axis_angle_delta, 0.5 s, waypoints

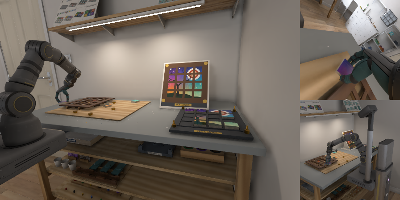R 428 206 75, 0 0 -100, -38 93 0, 43, tips 13 11 104, 18 67 105, 3 67 105. Base. Camera -292 -723 273, 91 36 -22, 35 -93 -6

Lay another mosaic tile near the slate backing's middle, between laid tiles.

position: 6.8 -15.3 0.5; rotation: 0.00 0.00 -1.00 57.6; gripper: 2.9; thumb: 0.2 1.3 -0.2; index: 0.0 -0.8 -0.1; middle: 0.0 -0.5 -0.1
base: 0.0 0.0 0.0
